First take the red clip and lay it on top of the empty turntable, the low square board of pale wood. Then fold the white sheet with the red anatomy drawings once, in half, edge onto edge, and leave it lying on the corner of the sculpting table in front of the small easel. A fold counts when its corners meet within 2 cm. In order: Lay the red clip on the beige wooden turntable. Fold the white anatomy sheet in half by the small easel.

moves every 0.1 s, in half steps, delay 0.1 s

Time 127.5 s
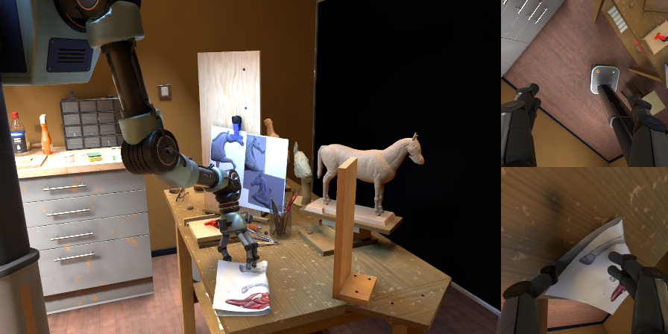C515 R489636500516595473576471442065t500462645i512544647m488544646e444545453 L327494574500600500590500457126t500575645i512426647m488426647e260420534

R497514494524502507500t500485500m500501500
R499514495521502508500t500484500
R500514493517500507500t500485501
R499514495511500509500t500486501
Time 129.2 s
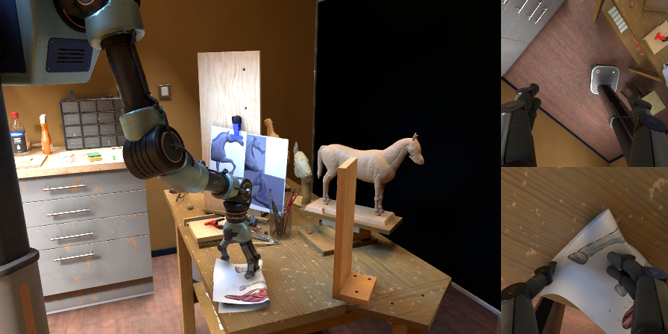C515 R489639500501600499578498437071t500453645i512541646m488541646e450542442 L327494574500600500590500457126t500575645i512426647m488426647e261419534

R506512497499486502500t500501500i500504500m500504500
R508510498500486500500t500497500i500508500m500508500
R509510496500488500500i500509501m500509501
Rt500496501i500509501m500509501
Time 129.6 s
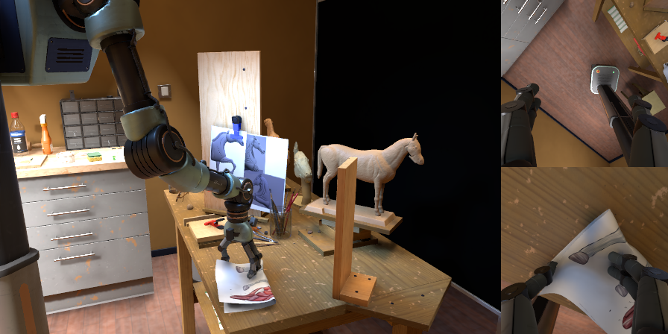C515 R490639500502600500583498445074t500452645i512543646m488543646e451542443 L327494574500600500590500457126t500575645i512426647m488426647e261419534

Rt500495501i500510501m500510501
Ri500510500m500510500
R503512495t500494500i500510500m500510500
Rm500510500
Rt500493500i500510500m500509500
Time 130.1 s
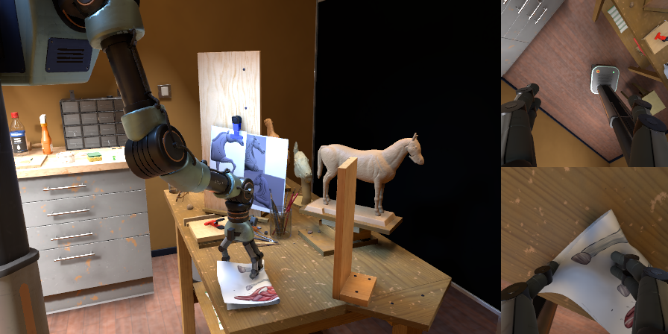C515 R490639500501600500584499445078t500452646i512547647m488548647e451542443 L327494574500600500590500457126t500575645i512426647m488426647e261419534

Rt500491500i500512499m500510499
R505510496498496496500t500490500i500513499m500510499
R505506496493492492500t500488500i500514499m500509499
R504506498493490489500t500487499i500514498m500506499
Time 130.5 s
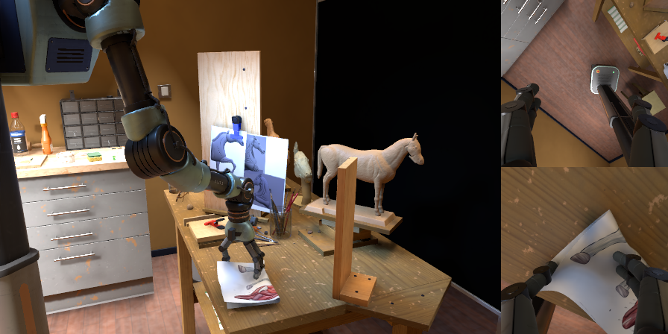C515 R491639500503600499585497447086t500450646i512551647m488556646e451542443 L327494574500600500590500457126t500575645i512426647m488426647e261419534

R503504499493490489500t500486498i500513498m500506499
R503506499493490492500t500487498
R504508500494490494500t500486498i500509499m500505500
R503508499497490498500t500488498i500501500m500503500
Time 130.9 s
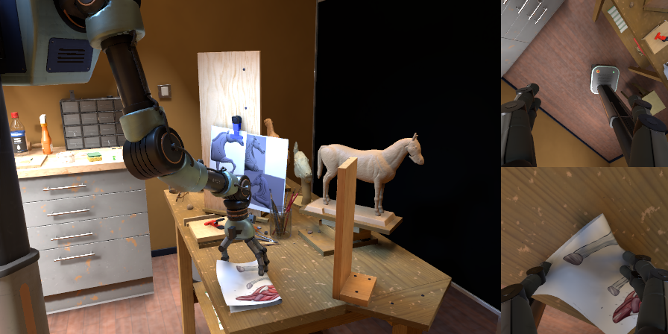C515 R493638500509600496589490455106t500440645i512566645m488561646e450542444 L327494574500600500590500457126t500575645i512426647m488426647e261420534

R504508498498490499500t500488498i500496501m500505500
R505508499498492499500t500492499i500494501m500503500
R505508499498492499500t500496500i500496501m500501500
Rt500502502m500499501
